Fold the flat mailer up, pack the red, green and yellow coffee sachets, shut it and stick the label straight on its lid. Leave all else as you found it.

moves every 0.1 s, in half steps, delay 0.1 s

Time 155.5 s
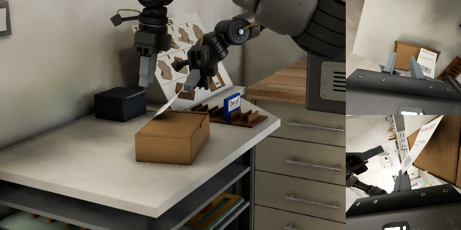C516 R507586603467531411511595529000e592543680 L482578584486599504526500597035e485491523

hold
R503500499500494500500
R507502500500488500500
R510504499502484501500
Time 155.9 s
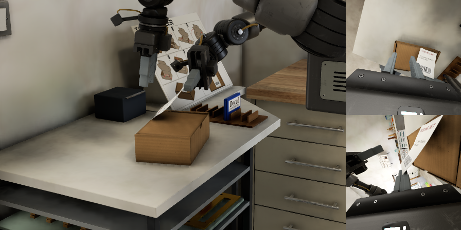C516 R507586603469530410510595529000e592543680 L482578584486599504526500597035e485491523

R510508499502486501500
R514514496500488500500
R516520496500490500500
R519526495e498502499
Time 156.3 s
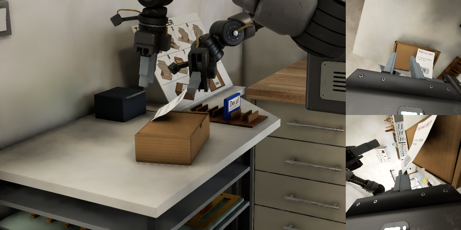C516 R509588603477531408507595530000e589542679 L482578583486599504526500597035e485491523

R519530495
R519534495
R518536497
R515534497
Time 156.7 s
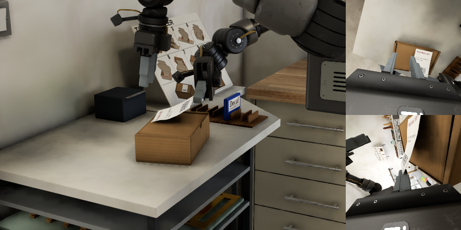C516 R513595602479531407506595530000e589544679 L482578583486599504526500597035e485491523

R511530497
R506524497
R504518498
R503512499
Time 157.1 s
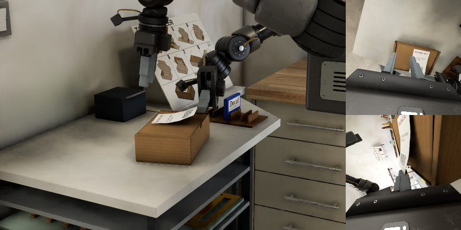C516 R515600601479531407506595530000e590547679 L482578584486599504526500597035e485491523

hold
hold
hold
hold
